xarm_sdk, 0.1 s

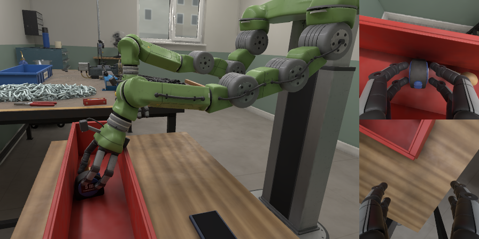R 658 -112 793, 3 12 -99, 49 -87 -9, 126, tips 18 -74 147, 18 74 147, -18 74 147, -18 -74 147. L 811 208 709, 49 9 -87, 17 -98 0, 44, tips 18 30 146, 18 -30 146, -18 -30 146, -18 30 146. Camera 786 819 1047, -32 -90 -28, -94 32 4
right.set_servo_cartesian([657.6, -112.1, 793.1, -174.6, -4.7, 28.8])
right.set_gripper_position(850)
right.move_thumb(18.4, -73.9, 146.7)
right.move_index(18.4, 73.7, 146.7)
right.move_middle(-18.4, 73.7, 146.7)
right.move_ring(-18.4, -73.7, 146.7)
left.set_servo_cartesian([811.2, 207.7, 709.3, -179.7, -30.0, 9.8])
left.set_gripper_position(293)
left.move_thumb(18.5, 29.6, 146.5)
left.move_index(18.4, -29.9, 146.3)
left.move_middle(-18.4, -30.2, 146.4)
left.move_ring(-18.4, 29.7, 146.4)

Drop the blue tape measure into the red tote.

right.set_servo_cartesian([657.8, -112.0, 793.0, -174.6, -4.7, 28.8])
right.move_thumb(18.4, -73.8, 146.7)
right.move_index(18.4, 73.6, 146.7)
right.move_middle(-18.4, 73.6, 146.7)
right.move_ring(-18.4, -73.6, 146.7)
left.set_servo_cartesian([809.1, 207.5, 722.7, -179.7, -30.0, 9.8])
left.set_gripper_position(370)
left.move_thumb(18.5, 35.8, 146.4)
left.move_index(18.4, -35.8, 146.3)
left.move_middle(-18.4, -36.1, 146.4)
left.move_ring(-18.4, 36.3, 146.4)
